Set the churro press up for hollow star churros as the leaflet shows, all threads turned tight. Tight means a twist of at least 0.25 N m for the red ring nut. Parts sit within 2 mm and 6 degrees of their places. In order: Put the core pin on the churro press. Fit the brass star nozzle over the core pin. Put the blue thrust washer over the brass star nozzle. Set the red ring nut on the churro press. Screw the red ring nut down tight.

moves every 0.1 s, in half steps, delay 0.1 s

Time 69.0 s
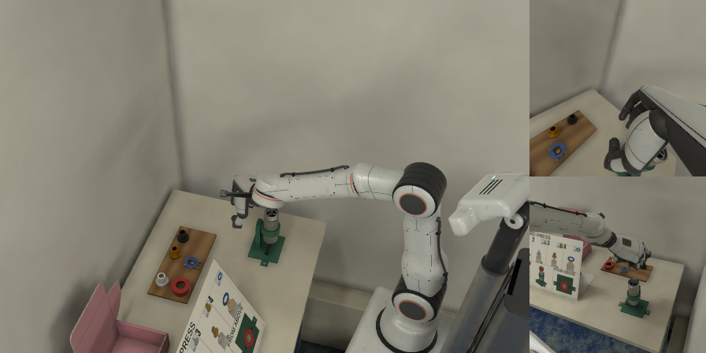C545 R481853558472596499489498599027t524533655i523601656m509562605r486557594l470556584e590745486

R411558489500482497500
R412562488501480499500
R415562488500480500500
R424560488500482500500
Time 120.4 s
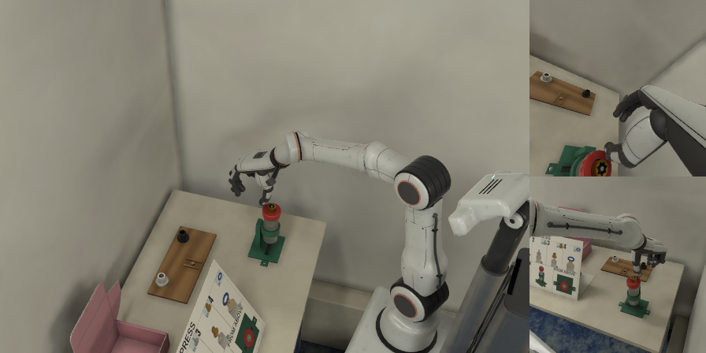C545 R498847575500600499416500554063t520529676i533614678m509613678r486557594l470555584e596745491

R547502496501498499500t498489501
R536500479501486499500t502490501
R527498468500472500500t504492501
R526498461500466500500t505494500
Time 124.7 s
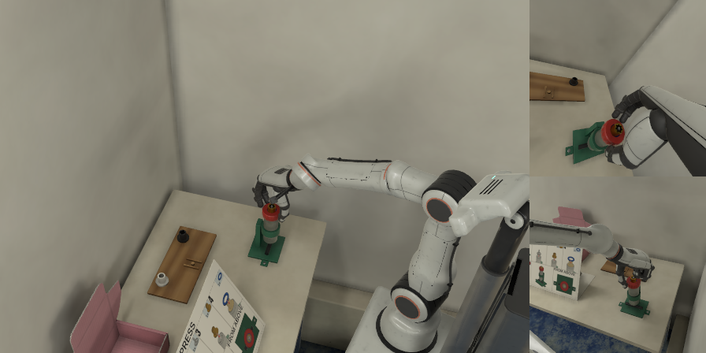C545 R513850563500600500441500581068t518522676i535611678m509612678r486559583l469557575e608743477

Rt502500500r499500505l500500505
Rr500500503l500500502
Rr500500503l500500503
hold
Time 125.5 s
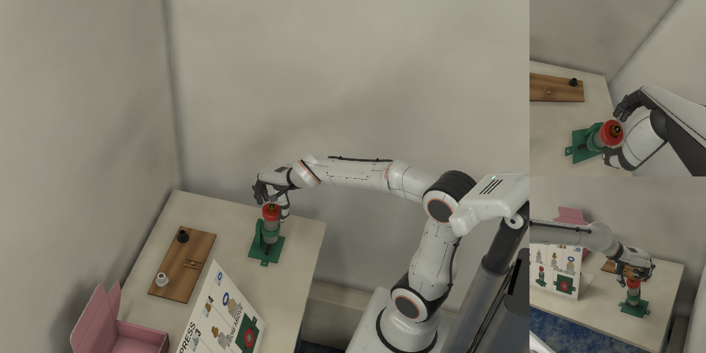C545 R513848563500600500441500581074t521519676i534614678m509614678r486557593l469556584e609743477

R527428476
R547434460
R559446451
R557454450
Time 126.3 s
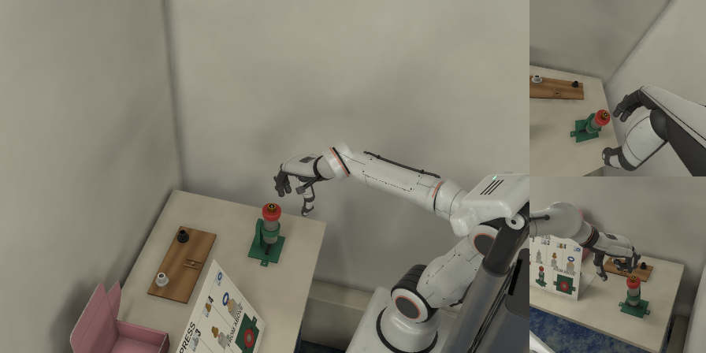C545 R529825549499600501441498581074t521519676i534614678m509614678r486557593l469556584e631748457

hold
hold
hold
hold
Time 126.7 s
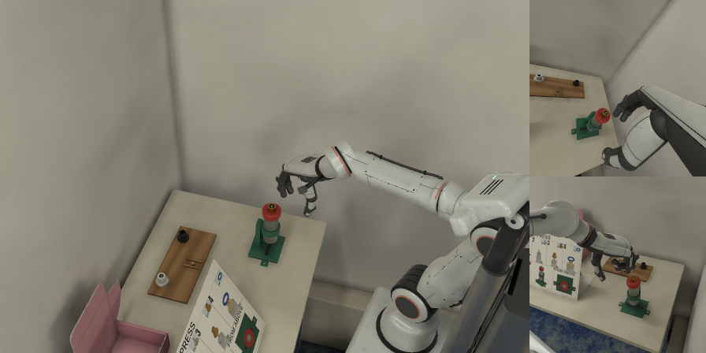C545 R530824548500600500441500581074t521519676i534614678m509614678r486557593l469556584e631748456

hold
hold
hold
hold
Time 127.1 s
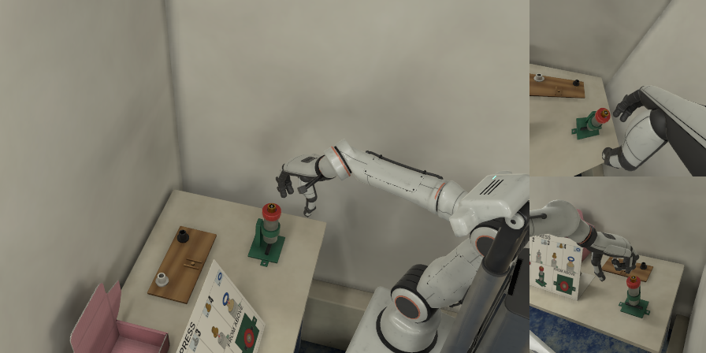C545 R530824548500600500441500581074t521519676i534614678m509614678r486557593l469556584e631748457

hold
hold
hold
hold
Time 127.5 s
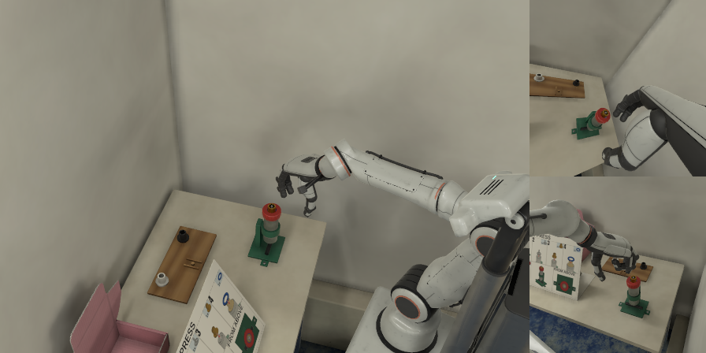C545 R530824548500600500441500581074t521519676i534614678m509614678r486557593l469556584e631748457

done
